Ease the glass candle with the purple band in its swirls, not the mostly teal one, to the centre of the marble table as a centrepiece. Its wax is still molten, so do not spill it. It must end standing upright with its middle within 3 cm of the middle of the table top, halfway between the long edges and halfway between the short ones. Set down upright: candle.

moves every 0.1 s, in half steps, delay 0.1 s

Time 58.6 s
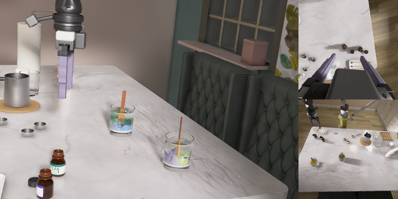C516 R456573499500600500502500400080e386495513

hold
R505504504500500497500
R512508507502498491500
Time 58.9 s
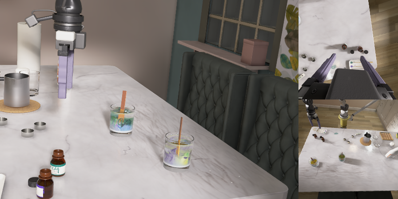C516 R456573499501600500502500400080e386495513

R526518512502496484500
R539528517503494480500
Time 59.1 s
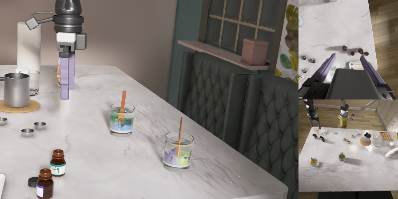C516 R459575501507600501504501400080e386494513

R552540527503494477500
R566548532503494477500
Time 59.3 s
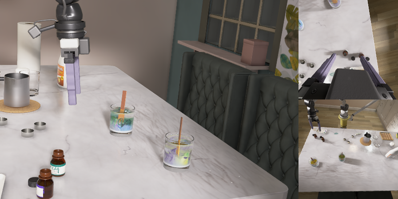C516 R463578503513599502506501400080e386495514

R572554537503492477500
R574554539504492475500
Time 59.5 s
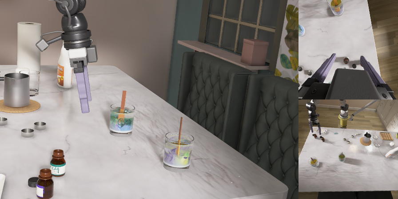C516 R473585508523597504509502400080e391499515

R574554539504494475500
R574554539504494475500
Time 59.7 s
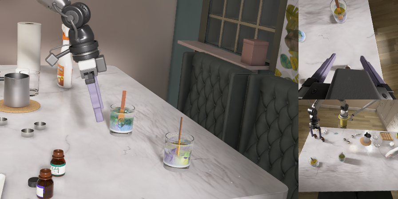C516 R479590511530595505511502401080e392501516

R572554537504494475500
R572552537504494475500
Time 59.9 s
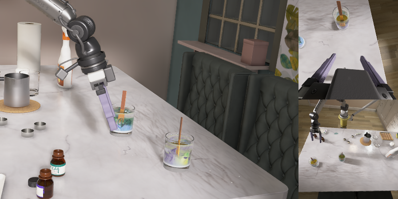C516 R487596515538592507514502401080e396506517

R572552537503494477500
R572552537503494477500
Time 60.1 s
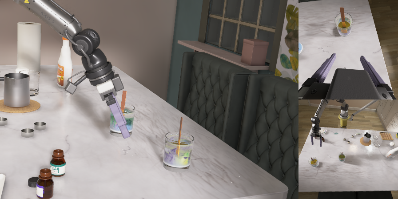C516 R495602519546588509516502401080e401511518

R566546535502492474500
R555540530504492475500
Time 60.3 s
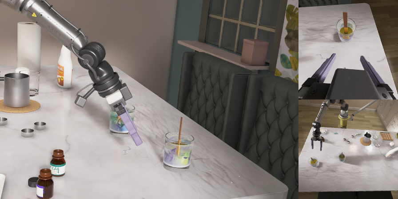C516 R503607523553584511519501402080e405518519

R541528521504494478500
R528516513503496482500
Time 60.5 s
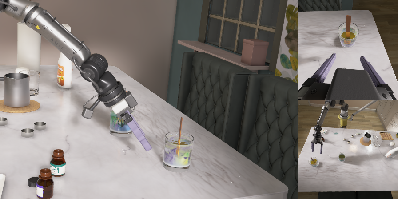C516 R508611526560579514522501402080e408523520

R515506507501498488500
R506502502
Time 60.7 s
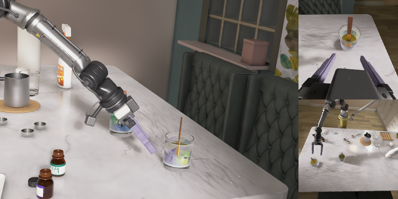C516 R511613527564575515523500403080e408527520

hold
hold
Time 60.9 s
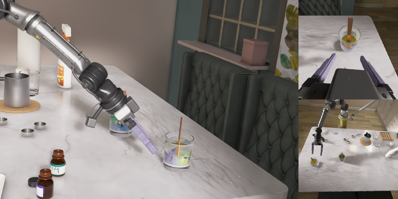C516 R511613527565574515523500403080e408528521

hold
R503504502
R508508503500500497500
R516516505501500496500
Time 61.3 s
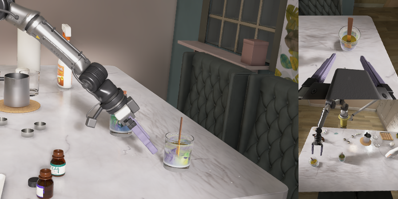C516 R511613527565574515523500403080e409528521

R528522506502500494500
R538528509500500493500
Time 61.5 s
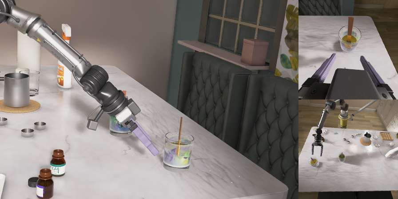C516 R513615528566573516523500403080e409531521

R546530512502500491500
R546526512503500490500
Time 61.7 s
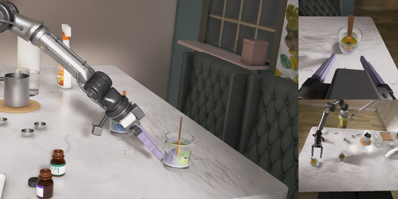C516 R517618529568571516523500403080e412536521

R541520509502500491500
R532514507502500491500
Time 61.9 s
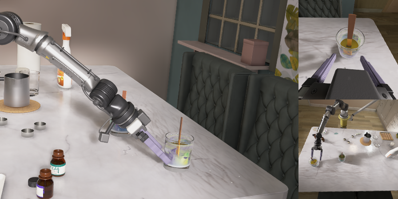C516 R522621530571569517523500403080e414543522

R528510506502500494500
R526508505501500496500
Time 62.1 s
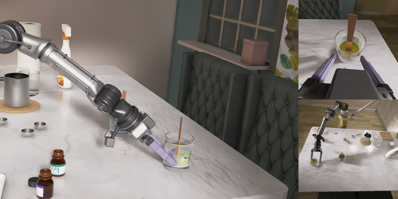C516 R526623531573567517523500403080e415548522

R525504507502500494500
R524504505502500494500
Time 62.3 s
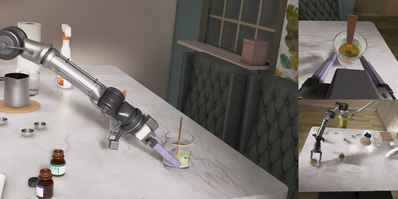C516 R529624532574565517523500403080e417551522

R524504505501500496500
R519502505501500496500
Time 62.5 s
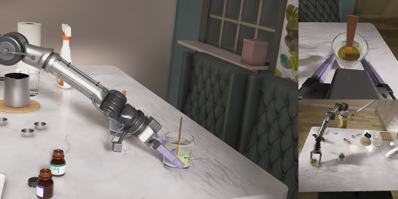C516 R531624532575564518523500403080e417555522

R514500505
R508498503500500497500
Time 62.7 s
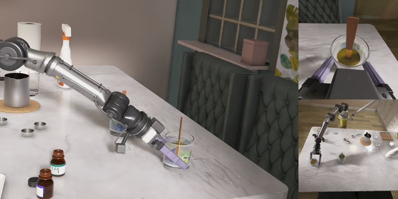C516 R534624533576562518523500403080e418558523

hold
hold
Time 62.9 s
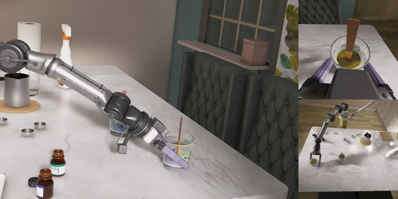C516 R534624533577562518523500403080e418559523

R500500500500500500460
R500502500500500500460
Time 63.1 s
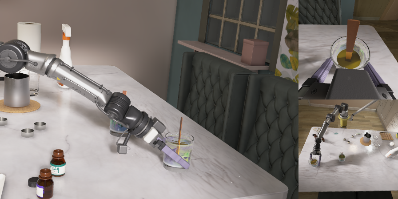C516 R535624533577561518523500403080e418559523

R500502500500500500460
R500502500500500500490
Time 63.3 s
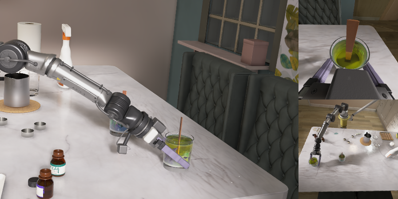C516 R535624533577561518523500403076e418559523

R500500500500500500490
R500498500500500500490
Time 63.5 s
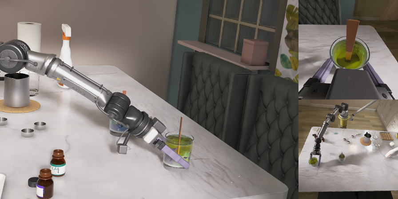C516 R535624533577561518523500403077e418559523

R500496500
R500490500
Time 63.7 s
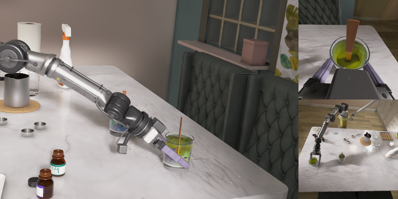C516 R535624533577561518523500403077e418559523

R501482498
R501472498
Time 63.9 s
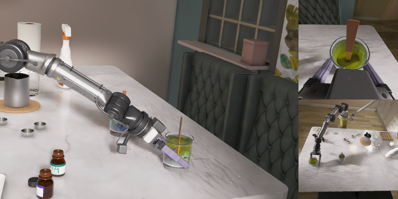C516 R534624533577562518523500403077e418558523

R503466500
R501470498
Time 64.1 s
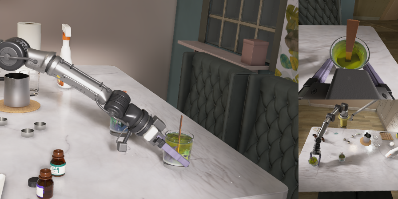C516 R534622533577562518523500403077e418557523

R500476500
R501480498
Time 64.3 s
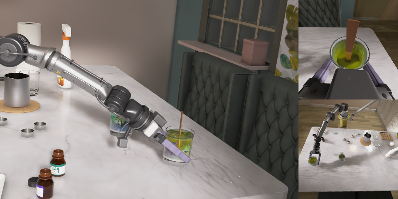C516 R534619533577562518523500403077e418554523

R502488501
hold
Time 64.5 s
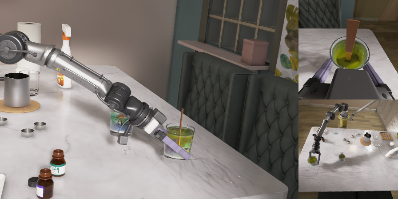C516 R534617533577562518523500403077e418553523

hold
hold
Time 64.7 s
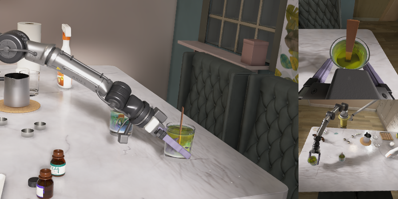C516 R535617533577562518523500403077e418553523

hold
R496496499
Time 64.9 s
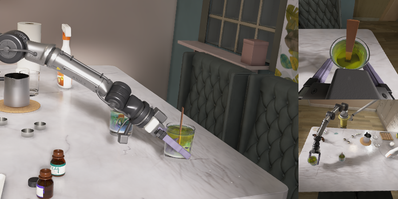C516 R535617533577562518523500403077e418553523

R489496502
R479496504
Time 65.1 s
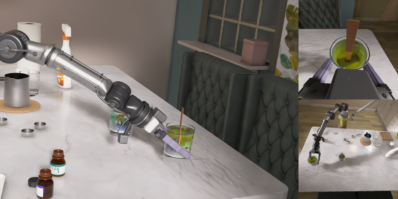C516 R534617533577562518523500403077e418552523

R471498508
R460498510500498500500
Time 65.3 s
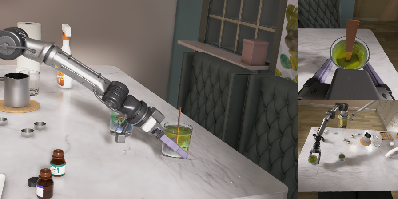C516 R532617534577561518523500403077e417550523

R449498514500496500500
R438496518500494500500
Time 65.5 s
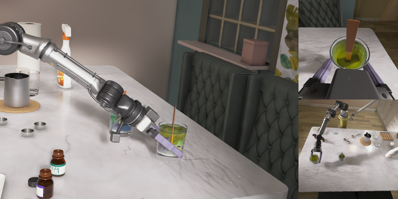C516 R528617535577561518524500403077e414547524

R429496521500492500500
R422496526500490500500
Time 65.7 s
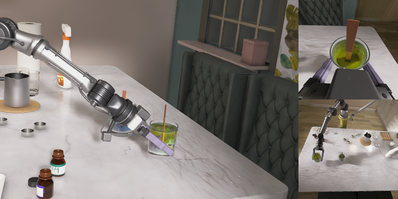C516 R521617537576561520526500403077e408545524

R419496531500488500500e438480506
R421496535500484500500
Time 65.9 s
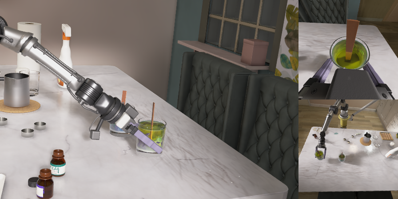C516 R513617539576561523529500404077e401544525

R421496538502482501500
R422496543502480501500
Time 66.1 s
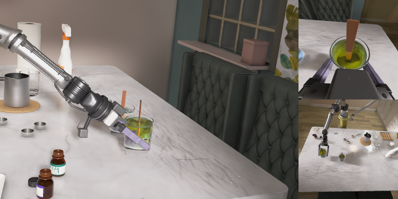C516 R504617543574561527534499406077e394542525

R424496547500478500500
R424498550500476500500e460474507
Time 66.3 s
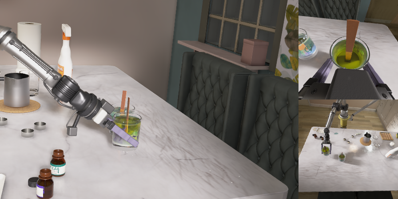C516 R495617548572561532541500409077e387541526

R426496551500476500500e471464508
R428496555500476500500e477462510
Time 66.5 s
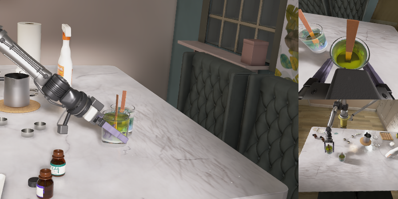C516 R487617553569561538548500412077e382539527

R430496562500474500500e483464512
R432496564502474501500e490464513
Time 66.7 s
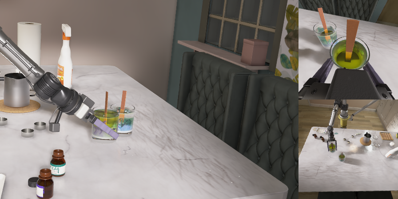C516 R479617559566561544556499417077e379535528

R436496564502474501500e496464515
R438496568500474500500e498472519
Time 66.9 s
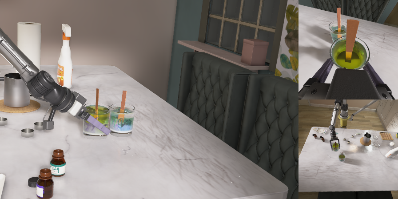C516 R471617566561562550564500423077e378531529

R441496571500474500500e497476520
R443498572500474500500e500482523
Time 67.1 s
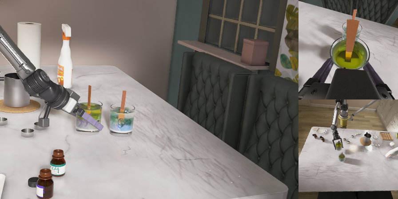C516 R464617573556562556571500429077e377528531

R447498573500474500500
R452498576500476500500
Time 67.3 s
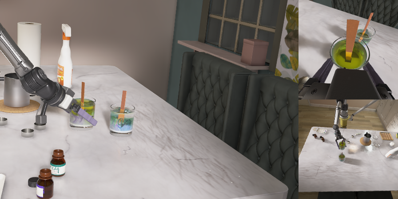C516 R458617581550562561577500437077e377525534

R455496579502476501500
R458496578502478501500
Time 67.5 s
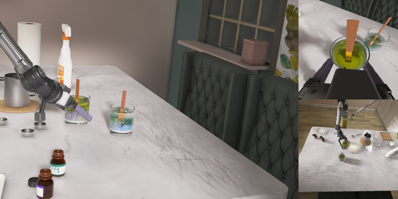C516 R453617590544562565583499444077e376525537

R462498579500478500500
R465498582500480500500
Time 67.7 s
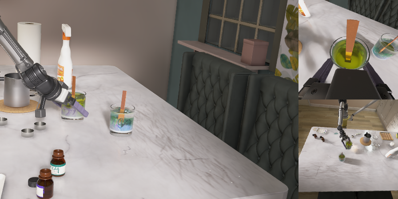C516 R448617598538562569587500451077e376525540

R468498581501482498500
R473498582501484498500
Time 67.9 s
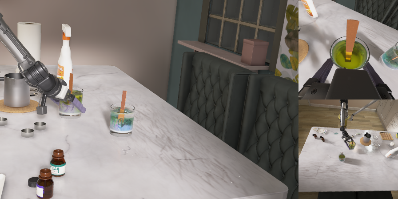C516 R444617608533562571591500459077e376526544

R477496583500486500500
R480496583500490500500
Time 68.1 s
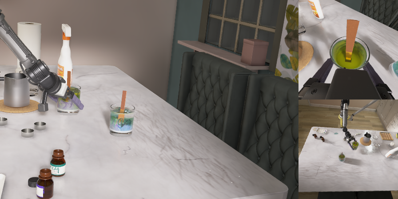C516 R441617617528562574593500464077e377527548

R484498581500492500500
R489502574502494501500
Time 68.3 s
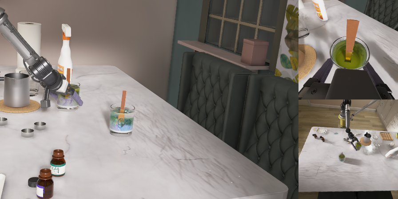C516 R439617626525562574595500468077e377528553

R490508566
R493512552
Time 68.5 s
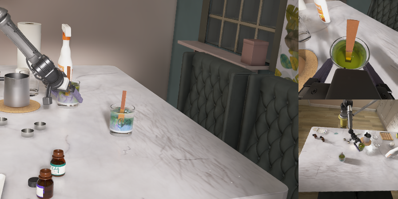C516 R438617635523562575596500471077e378530558

R494516541501500498500
R497520528e507518520
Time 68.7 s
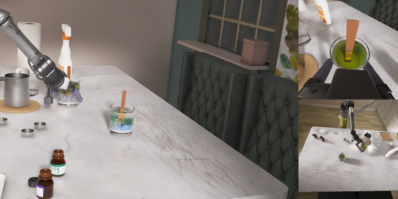C516 R437619641523562575596500471077e378532561

R498520516
R500514507
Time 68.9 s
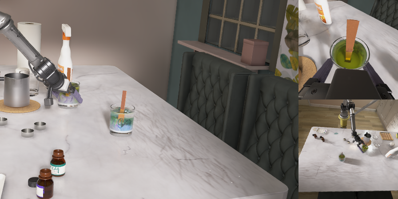C516 R436621644523561576596500471077e379534564

R500510503
R500506500
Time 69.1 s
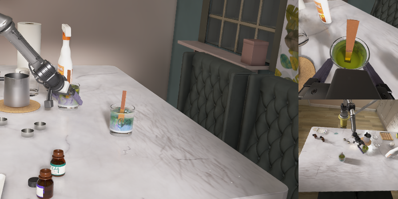C516 R436623645523561576596500471077e379536565

hold
hold
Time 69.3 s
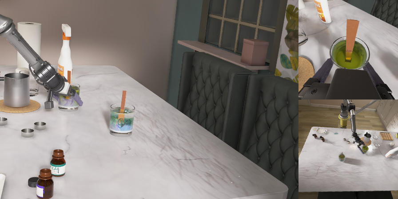C516 R436624646523561576596500471077e379537565

hold
hold
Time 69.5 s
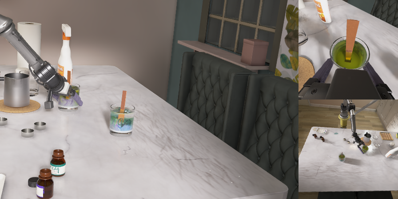C516 R436624646523561576596500471077e379537565

hold
hold
